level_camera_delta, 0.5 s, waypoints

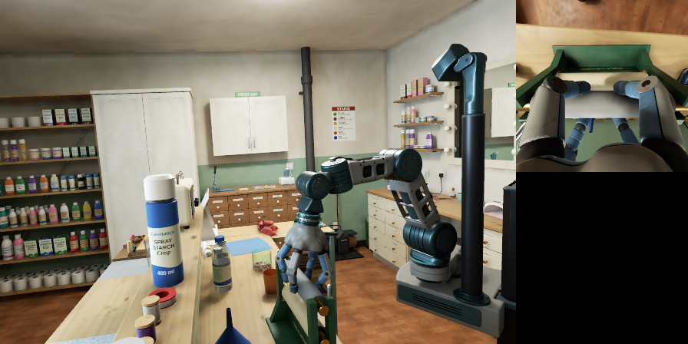R 92 378 754, -17 98 -4, -52 -13 -84, 61, tips 0 -39 157, 40 0 157, 0 40 156, -41 0 157. Base. Camera 564, -1 10 99, 100 6 0

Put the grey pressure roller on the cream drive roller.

R500531501500500500485t500517495i472496489m499470488r529497488 B500500500
